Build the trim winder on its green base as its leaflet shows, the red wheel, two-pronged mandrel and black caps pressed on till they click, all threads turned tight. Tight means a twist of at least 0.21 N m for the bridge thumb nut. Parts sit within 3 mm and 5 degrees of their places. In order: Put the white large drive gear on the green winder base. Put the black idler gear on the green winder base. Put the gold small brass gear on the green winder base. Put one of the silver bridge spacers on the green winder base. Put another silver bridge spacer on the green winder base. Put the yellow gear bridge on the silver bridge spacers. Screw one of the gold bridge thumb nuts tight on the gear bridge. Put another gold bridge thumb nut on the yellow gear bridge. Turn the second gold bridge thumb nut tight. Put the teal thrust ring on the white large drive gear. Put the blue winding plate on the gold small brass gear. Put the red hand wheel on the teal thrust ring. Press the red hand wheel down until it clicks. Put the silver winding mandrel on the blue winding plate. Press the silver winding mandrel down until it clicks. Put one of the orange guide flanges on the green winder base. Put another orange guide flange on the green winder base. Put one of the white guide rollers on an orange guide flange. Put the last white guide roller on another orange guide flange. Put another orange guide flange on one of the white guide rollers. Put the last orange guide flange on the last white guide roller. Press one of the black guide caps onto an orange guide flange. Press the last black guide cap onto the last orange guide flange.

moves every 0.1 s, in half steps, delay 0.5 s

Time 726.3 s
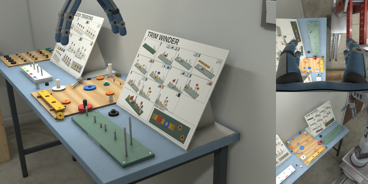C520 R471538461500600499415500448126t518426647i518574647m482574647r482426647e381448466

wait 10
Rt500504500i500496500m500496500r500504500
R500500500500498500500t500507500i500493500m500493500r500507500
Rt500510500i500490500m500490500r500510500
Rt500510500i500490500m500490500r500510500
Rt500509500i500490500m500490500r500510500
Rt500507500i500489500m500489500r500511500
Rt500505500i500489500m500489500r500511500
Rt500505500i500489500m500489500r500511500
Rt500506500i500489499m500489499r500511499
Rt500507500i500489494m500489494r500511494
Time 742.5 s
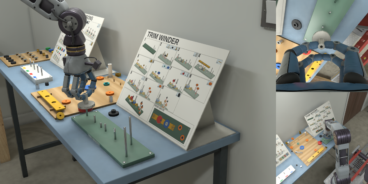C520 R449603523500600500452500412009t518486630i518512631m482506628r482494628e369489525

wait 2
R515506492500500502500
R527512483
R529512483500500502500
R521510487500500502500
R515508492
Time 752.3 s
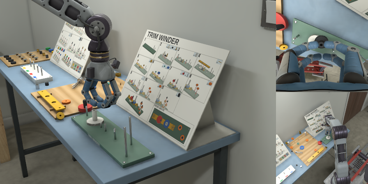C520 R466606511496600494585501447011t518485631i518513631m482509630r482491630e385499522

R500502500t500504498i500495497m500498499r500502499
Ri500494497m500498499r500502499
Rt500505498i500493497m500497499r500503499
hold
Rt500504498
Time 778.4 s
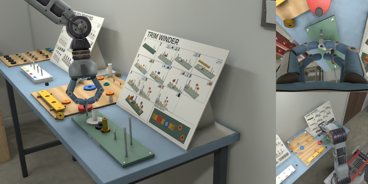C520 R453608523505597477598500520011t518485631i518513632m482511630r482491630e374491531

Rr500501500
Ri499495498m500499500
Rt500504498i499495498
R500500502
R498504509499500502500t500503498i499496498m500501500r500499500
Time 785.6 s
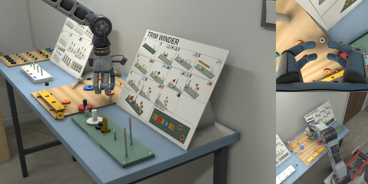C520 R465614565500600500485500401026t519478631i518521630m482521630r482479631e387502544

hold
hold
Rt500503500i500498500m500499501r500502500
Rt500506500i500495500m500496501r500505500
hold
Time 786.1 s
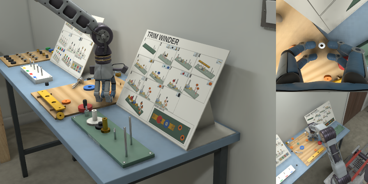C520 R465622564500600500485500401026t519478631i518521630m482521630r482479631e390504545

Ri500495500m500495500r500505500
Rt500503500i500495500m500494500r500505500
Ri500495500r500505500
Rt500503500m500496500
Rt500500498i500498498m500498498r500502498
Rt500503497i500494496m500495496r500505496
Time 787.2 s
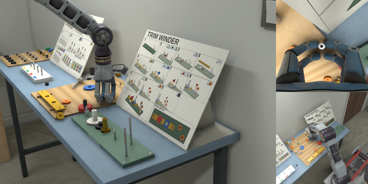C520 R465622564500600500485500401013t519485631i518514631m482512630r482489630e390504545

hold
R500496500t500505498i500492496m500498499r500502499
R500482500500502500500t500503499i500494497m500499500r500501500
R501464494500504500500i500495498m500501501r500499501
R505452468500512500500t500502499i500496498m500502501r500498501
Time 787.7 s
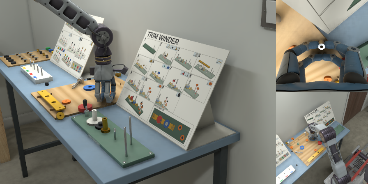C520 R465622564500600500485500401010t519486630i518512630m482506628r482494628e391505545

R510448440500520500500t500502499i500497499m500502501r500498501
R515456416500526500500m500502501r500498501
R514470404500526502500t500501500i500498499
R512482398500528500500
R512490396498528500500t500502499i500497499
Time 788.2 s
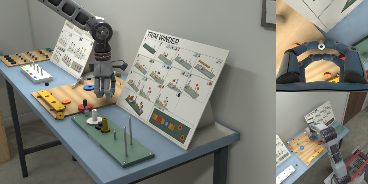C520 R465617563500600500483500401011t518486631i518513631m482507629r482493629e389503544

R511496394498526500500
R509500395500526500500t500503498i500496498m500500499
R509500395500528500500m500499499r500501499
R509500395498528500500
R508500397498526500500t500504498i500495497m500498499r500502498
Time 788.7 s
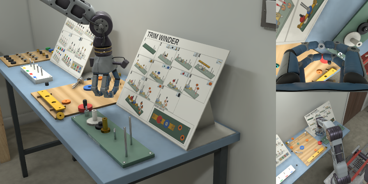C520 R469608539500600501460501408012t518485631i518513631m482509630r482491630e386499533

R509500401498526500500i499494497r500502499
R508500414500522500500t500505498i499493497m500497499r500503499
R506502431500518500500
R503506454498512500500m500499500r500501500
R502512475498508500500t500503498i499494497
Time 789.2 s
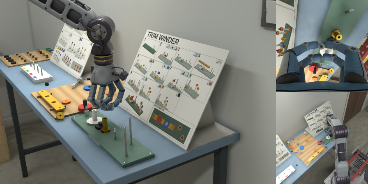C520 R471608511500600500438500422011t518485631i518513631m482509629r482492629e388501521

Rt500503499i499495498m500501501r500499501
Rt500502499i499496498
R500500500i499496499m500502501r500498501
Rt500502499i499497499
hold
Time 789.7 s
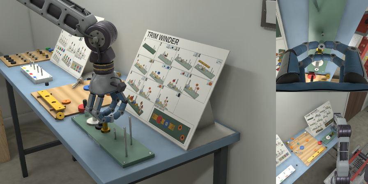C520 R473609492499600500426500433011t518486631i518513631m482507629r482493629e391504512

hold
Rm500501500r500499500
hold
hold
R508504492500500498500
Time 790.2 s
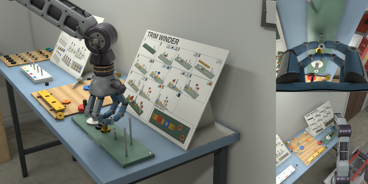C520 R473610492500600500425500434011t518485631i518513631m482509630r482492630e391504511

R515508486498500499500t500503499i500495498m500498500r500501500
R511512487t500503498m500498499r500502499
R505512495
R501512498
R500510500t500503499
hold
R500502500
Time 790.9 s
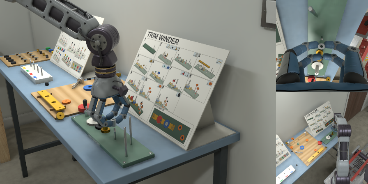C520 R475611490500600499425499434011t518485631i518513631m482509630r482491630e392505510

Ri499496498r500499501
Rt500502499i499496498m500501501
R500502500i499497499
R500514500m500502501r500499501
R500526500
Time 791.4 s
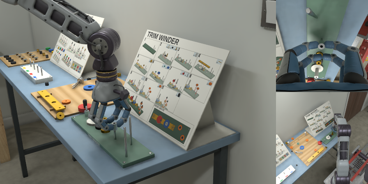C520 R475613489500600499425499434011t518485631i518513631m482508629r482492629e394507510

R500532500r500499500
R500532500
R500526500r500499500
R500516500
Ri500496498m500499500
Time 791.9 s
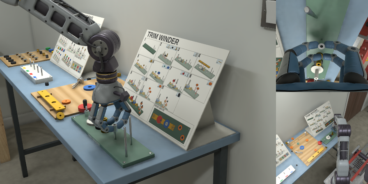C520 R475615489500600499425499434011t518485631i518513631m482509630r482491630e394507510

R500502500r500501500
Rt500503498i500495497m500498499r500502499
Rm500498499
Rt500502499i500496498
Rt500501500i500499500m500501500r500499500
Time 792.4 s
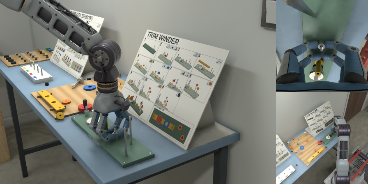C520 R475621489500600499425499434011t518485631i518513631m482510630r482490630e397510509

R500502500500498500500t500500501i500500501r500498501
Rt500499501i500501501m500502501
Rt500498500i500501500m500502501r500498501
R500500500i500501499m500503500r500498500
Rt500496499i500503499m500504500r500496500
Rt500494499i500507499m500509500r500491500
Rm500509501r500490501
Rt500498500
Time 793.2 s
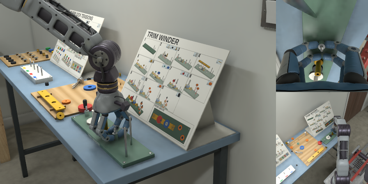C520 R475622489500600499426500433013t518485632i518514632m482509630r482490630e397510509

Rr500496500
Rt500502500i500499500m500501500r500499500
Rt500498500i500503500m500504500r500497500
R500496500500498500500t500494500i500506500m500507500r500493500
R500480500t500491500i500509500m500509500r500491500
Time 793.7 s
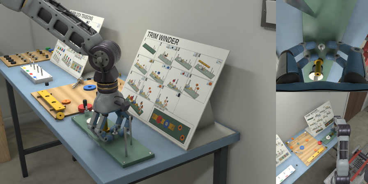C520 R475622489500600499426499433026t518478630i518520630m482518630r482482631e397510509

R499458502500498500500m500507500
R489440513500482500500
R478436528500460500500
R464448546500442500500
R451468561500430502500
R445484571500426502500
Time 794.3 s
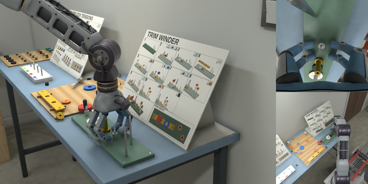C520 R475620489500600499426499432036t518474631i518526631m482526631r482474631e396509509

R443492571500426502500
R443498571500426500500
R441500572500426500500
R441504572500426502500
R443506569500426502500
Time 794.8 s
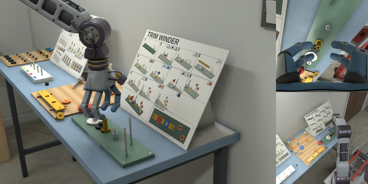C520 R468606499501600499458499409043t518470631i518530630m482530631r482470631e385499515

R443508569500428502500
R443508571500428502500
R443508571500426502500
R443508571502426500500
R443510571502426501500
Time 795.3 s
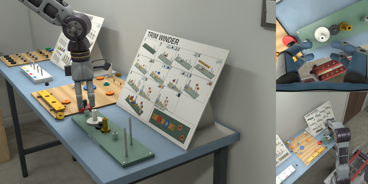C520 R450606520500600499533499406043t518470631i518530630m482530631r482470631e371490525

R443510571500426502500
R443508571500426502500
R443508569500426502500
R443508569500428502500
R443508569502428501500
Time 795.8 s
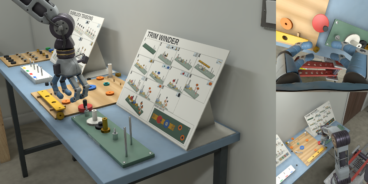C520 R435608539501600499586499448043t518470631i518530630m482530631r482470631e361485532

R450508564502434501500
R457510554500444500500
R472512536500460500500
R484512518502476501500
R494508508502490501500
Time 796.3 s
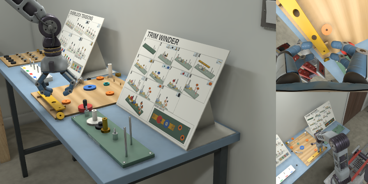C520 R421610556500600498600500508043t518470631i518530630m482530631r482470631e355484536

R499504502
R500502500500500500500
hold
hold
hold
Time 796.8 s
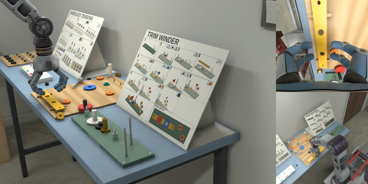C520 R411613568500600499586500551043t518470631i518530630m482530631r482470631e351483540

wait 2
R500514502
R499526502
R497532503
R498530500
R500524500
R500516500
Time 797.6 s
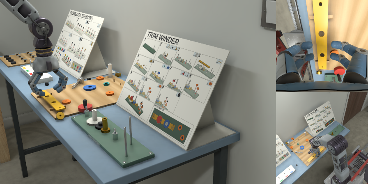C520 R411614568500600499585500552043t518470631i518530630m482530631r482470631e352483540

R500510500
hold
hold
hold
Rt500505500i500497500m500496500r500504500
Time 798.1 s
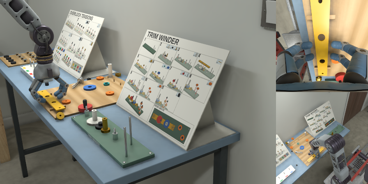C520 R411621569500600499585500552043t518470631i518530630m482530631r482470631e357485543

Rt500507500i500495500m500495500r500505500
Rt500506500m500495500r500505500
Ri500495500m500495500r500505500
Ri500495500m500495500r500505500
Rt500496500i500495500m500498500r500505500
Rt500498499i500498499m500498499r500502499
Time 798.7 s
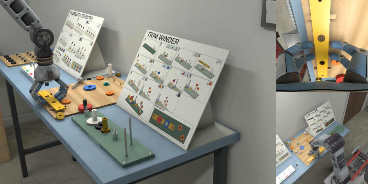C520 R411622569500600499585500552040t518472631i518529630m482528631r482472631e358485543

Rt500502498i500495497m500494497r500506497
Rt500506498i500491496m500490495r500510495
Rt500506498i500490496m500489495r500511495
Rr500511495
hold
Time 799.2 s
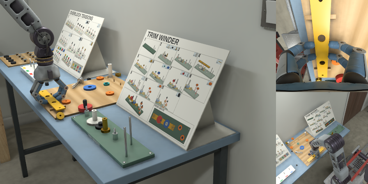C520 R411622569500600499585500552032t518475631i518523631m482524631r482476631e358485543

hold
R503482495i500492497
R511466485
R529464458
R549470432
R562474415
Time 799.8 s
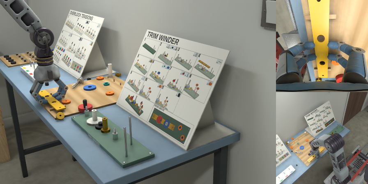C520 R411622569500600499585500552029t518476630i518521630m482522630r482477630e358486543

R565478412
R565480410
R564480408
R566480408
R567482410
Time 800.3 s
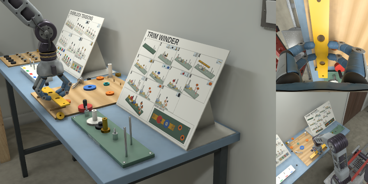C520 R418615558500600500585500552029t518476630i518521630m482522630r482477630e355484538

R567482410
R566484408500500500500
R564486408
R563488413
R557490422
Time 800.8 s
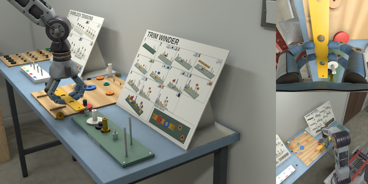C520 R436609534500600500585500552029t518476630i518521630m482522630r482477630e363486530

R548494435
R532498455500500498500
R520500472
R509500487
hold
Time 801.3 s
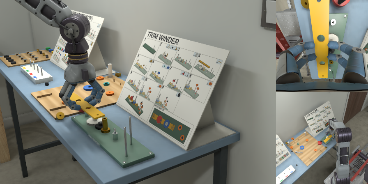C520 R454605510499600500585500552029t518476630i518521630m482522630r482477630e374491521

R500500500
Rm500491497
hold
hold
hold
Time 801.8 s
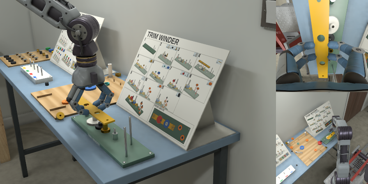C520 R460605501500600500585500552029t518476630i518521630m482522630r482477630e380495516

hold
R508508515499500502500
R516518531
R518524539499502504500
R517524535499502504500
R512522524499502504500
R505518511
R501514504
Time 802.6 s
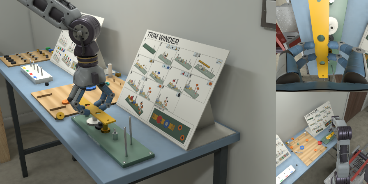C520 R461606503499600500585501552029t518476630i518521630m482522630r482477630e380496517

R500512502
hold
R500502500
hold
hold
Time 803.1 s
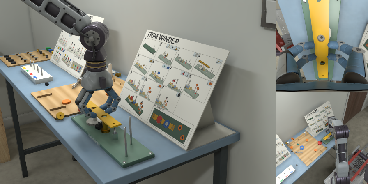C520 R464612509496600499586504551029t518476630i518521630m482522630r482477630e386500519

R500506500
R500514500
R500518500t500505497
R500518500
R500516500
R500512500
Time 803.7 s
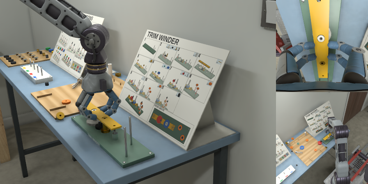C520 R464613510496600499586504551029t518476630i518521630m482522630r482477630e387500519

hold
hold
hold
R500500500t500502499i500496498m500495498r500505498
R500500500500502500500t500500501i500499500m500499500r500501500
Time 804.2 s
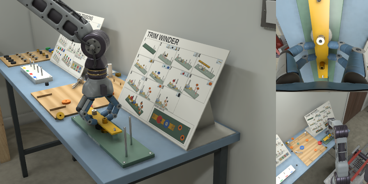C520 R464618510496600499586504551029t518477629i518522630m482522630r482477630e389502519

Rt500499500i500501500m500501500r500499500
hold
Rt500499499i500501500m500501500r500499500
Ri500501500m500501500
Rt500495501i500505500m500505500r500495500
Rt500495501i500507500m500507500r500494500
Rt500496501i500506500m500505500r500495500
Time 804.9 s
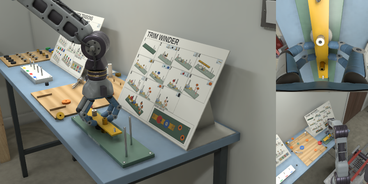C520 R464618510496600499587504550031t518475630i518522630m482523630r482476630e389502519

Rr500498500
hold
hold
R500498500
R500484500
